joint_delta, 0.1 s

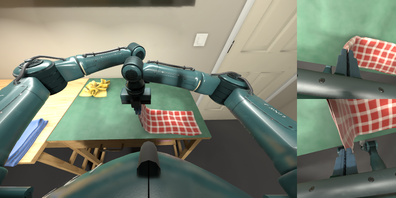R joints 80 7 -79 96 81 -100 87, 392 46 959, 0 0 -100, 0 -100 0, 2. L joints 89 16 -88 75 89 -91 -122, 526 50 958, 0 0 -100, 0 -100 0, 3. Torso joints 390. Base. Head 0 45. Camera 110 -1 1320, 71 0 -71, 0 -100 0

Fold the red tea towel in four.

R516505491504517507503498 L504494501496501494501498 T498 B500500500 E500500
